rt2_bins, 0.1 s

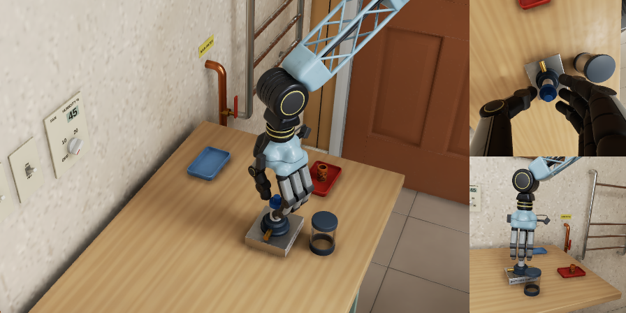R 755 11 113, 0 1 -100, -74 68 0, 41, tips 0 -32 176, 30 28 177, 0 32 179, -30 28 177. Camera 797 1126 1083, 4 -79 -61, -100 -5 0

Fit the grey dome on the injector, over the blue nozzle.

0 127 128 134 128 128 128 153 128 125 129 128 131 128 128 130 129 128 131 128
